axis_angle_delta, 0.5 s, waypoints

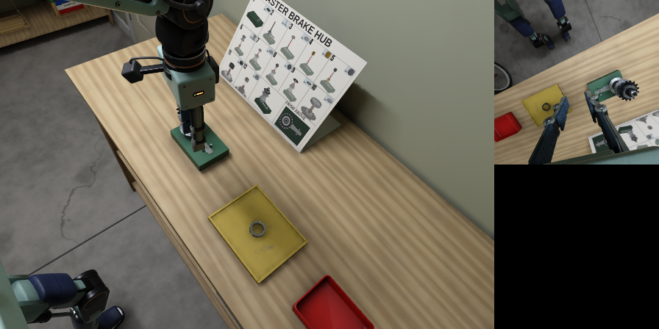R 509 45 1083, 0 0 -100, 20 98 0, 40. Base. Camera 317 -296 1573, 40 37 -84, 77 -64 8

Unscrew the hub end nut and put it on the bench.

position: 7.7 14.2 -2.7; rotation: 0.02 -0.03 -1.00 8.7
